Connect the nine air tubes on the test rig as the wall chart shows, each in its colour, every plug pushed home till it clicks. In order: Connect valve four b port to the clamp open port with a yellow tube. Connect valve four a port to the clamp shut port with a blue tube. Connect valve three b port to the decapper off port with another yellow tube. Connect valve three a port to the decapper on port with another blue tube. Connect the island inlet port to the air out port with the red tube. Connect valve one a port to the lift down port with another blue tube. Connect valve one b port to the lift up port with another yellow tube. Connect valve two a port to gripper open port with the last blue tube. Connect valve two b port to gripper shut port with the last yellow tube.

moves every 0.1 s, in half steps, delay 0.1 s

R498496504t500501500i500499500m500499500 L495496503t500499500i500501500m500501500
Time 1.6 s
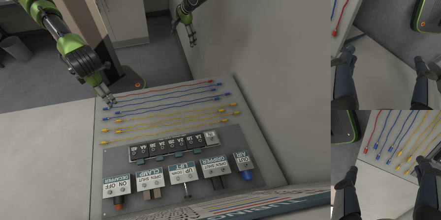C561 R421638349500600500569500427126t500425646i512574647m488574647e379552399 L512638436500600500431500573126t500575645i512426647m488426647e465552480

R521500504499500487500t500505502i500497501m500497501 L497500479487500498500t500495502i500504502m500504502
R559506502497502467500t500520506i500484505m500484505 L496506439467498496500t500479506i500516505m500516505
R605506500492504447500t500504500i500496500m500496500 L496504395446496495500t500496500i500504500m500504500
R640498500488506430500t500500498i500498499m500498499 L494498361429496491500t500500498i500501498m500501498
R667478498484508419500t500499497i500501498m500501498 L496478333417492489500t500501496i500500497m500500497
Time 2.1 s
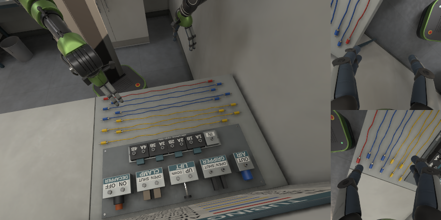C561 R435639349523597496565482427115t500434648i512566648m488566648e379553400 L512639421502597477431518570115t500566647i512434648m488434648e464553480

R684456500482510408500t500509501i500494501m500494501 L494458315407490485500t500491501i500506501m500506501
R693424499480514400500t500500499i500499499m500499499 L494426306399484483500t500499499i500501499m500501499
R694392498478520392500t500502499i500492499m500492499 L493394304392480483500t500497499i500504499m500504499
R682358496477526388500t500506498i500493498m500493498 L495358316388474483500t500494499i500508499m500508499
R664326493480532384500t500507499i500495499m500495499 L497326334383468484500t500497500i500502500m500502500
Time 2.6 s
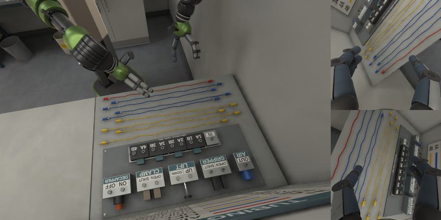C561 R471627348572567482536441427106t500437646i512560647m488560647e378559405 L511627385515567427429559540106t500562646i512438647m488438647e458559481

R629298490483540382500t500513501i500492501m500492501 L503298368382460486500t500483501i500512501m500512501
R594278486489548383500t500502500i500497500m500497500 L505278404383454491500t500496500i500505500m500505500
R544272481494556385500t500503500i500490500m500490500 L515270451385446499500t500491499i500510499m500510499
R502272476501560388500t500502499i500497499m500497499 L520272495389440508500t500498499i500503499m500503499
R454292469512566395500t500510499i500491499m500491499 L530292543394434517500t500492499i500509499m500509499
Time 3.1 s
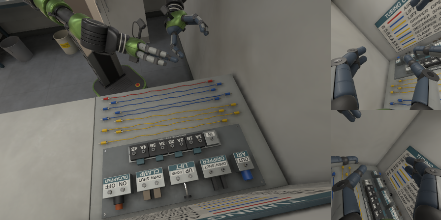C561 R494580343585490448454438436084t500448646i512549647m488549647e373570418 L514580362547490412434563458081t500549646i512451647m488451647e446570487

R416318464520570402500t500510500i500495500m500495500 L537318581401430526500t500489499i500509500m500509500
R382356463523574414500t500507500i500494500m500494500 L540356614416428527500t500497500i500503500m500503500
R362392468519576430500t500513499i500489500m500489500 L537390636432424522500t500495500i500505500m500505500
R370428477513566452500t500503500i500496500m500496500 L527426628454434516500t500495500i500505500m500505500
R400454488508550470500t500505500i500495500m500495500 L516454600470450509500t500495500
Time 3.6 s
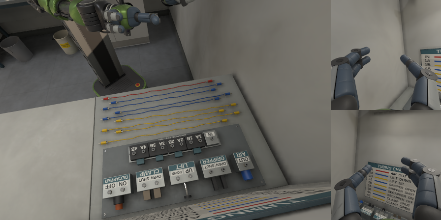C561 R475552335541463417409481464061t500461645i512539647m488539647e368576427 L522552380581463454458519411066t500541646i512458646m488458646e437576493

R427470495505534481500t500504500i500497500m500497500 L506468573481466504500t500495500i500505500m500505500
R446478500503526489500t500520496i500486498m500486498 L501478553488474503500i500505500m500505500
R453482500502522492500t500502500i500497500m500497500 L502482546492478502500t500490498i500507499m500507499
R454482502502520492500t500510498i500490499m500490499 L501484544493480504500t500480495i500515497m500515497
R454484502503520493500t500491502i500504501m500504501 L501484544493482504500t500501500i500501500m500501500
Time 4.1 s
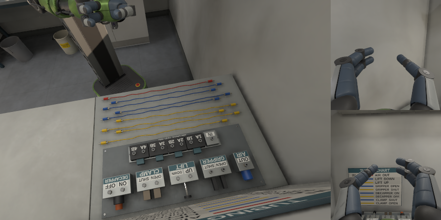C561 R461548334516462409401493485042t500472644i512531646m488531646e364579431 L525548394590462478479507402047t500531645i512467646m488467646e433579496

R454484502503518493500 L499484545493482504500t500508502
R450488502505522492500t500496501i500501500m500501500 L502488550491478505500t500508503i500497502m500497502
R419506497518532483500 L506506580483466519500
R386530496536546471500t500504500i500496500m500496500 L509530613473454537500t500496500i500504500m500504500
R368570497557554466500t500505500i500496500m500496500 L506570631469446558500t500495500i500505500m500505500
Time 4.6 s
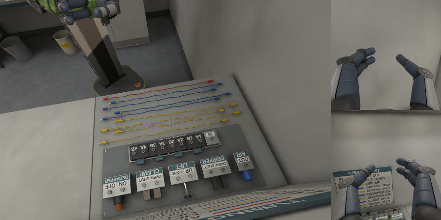C561 R447548333494471405400503505045t500469645i512530646m488530646e361581435 L526548408596471500499497400045t500531646i512469647m488469647e430581499

R370604505570554470500t500505500i500496500m500496500 L502604632471446573500t500494499i500504499m500504499
R386636517582550477500t500505500i500495500m500495500 L490636616479450582500t500482494i500514496m500514496
R405654529586546484500t500505500i500492500m500492500 L477654598488454586500t500495500i500505500m500505500
R424660545586540493500t500505500i500496500m500496500 L460660577498460587500t500498501i500503501m500503501
R440656559586534500500t500505500i500496500m500496500 L446656565506466587500t500501503i500501502m500501502
